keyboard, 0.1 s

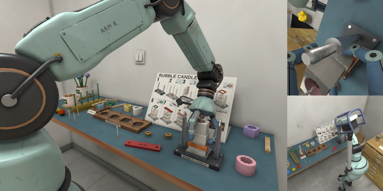R 185 295 504, -29 86 -43, 59 51 63, 64, tips 0 -48 147, 26 8 143, -41 18 145. Base. Camera 1174, 0 26 97, 100 2 0

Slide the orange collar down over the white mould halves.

> z9
